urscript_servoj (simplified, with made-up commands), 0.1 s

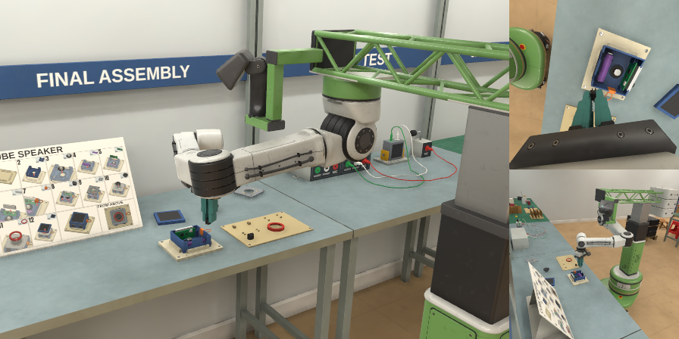R joints -91 83 96 114 -81 -87 38, 653 209 103, 0 0 -100, 89 46 0, 10. Torso joints 376. Base. Camera -605 937 732, 78 -55 -31, -57 -82 3
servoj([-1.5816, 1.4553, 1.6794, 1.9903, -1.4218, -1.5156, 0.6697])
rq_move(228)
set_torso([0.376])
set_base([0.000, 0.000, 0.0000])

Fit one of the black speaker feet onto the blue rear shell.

servoj([-1.6282, 1.4760, 1.6818, 1.9378, -1.4445, -1.4987, 1.0485])
rq_move(236)
set_base([0.000, 0.000, 0.0004])
